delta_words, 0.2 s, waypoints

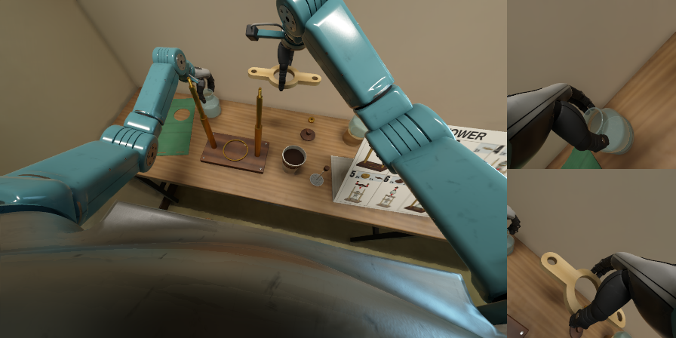R 87 317 458, 0 100 0, 20 0 98, 85, tips 14 -3 124, 21 97 125, 5 97 125. L -190 493 581, 0 100 1, -31 1 -95, 55, tips 15 -12 124, 21 -82 125, 4 -82 125. Base. Camera 1349, 0 90 44, 100 0 0

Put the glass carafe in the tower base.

R right 0 close 15t500520501i499485501m501493500 L right 0 close 8t500496500i500505500m500505500 B500500500
